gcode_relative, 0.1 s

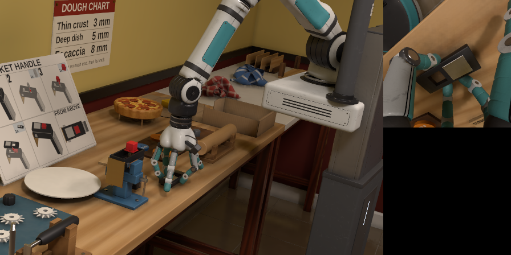R 284 456 19, 0 0 -100, 99 12 0, 41, tips 0 -29 146, 108 -35 134, 16 24 146, -16 23 146, -108 -35 134. Base. Camera -492 1784 640, 47 -83 -29, -84 -52 14

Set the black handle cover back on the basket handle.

G91 G1 X0.0 Y0.1 Z7.3 A0.0 B0.0 C0.0 S26.0
M100 (index) -2.4 0.8 2.1
M100 (little) 1.4 0.5 1.6
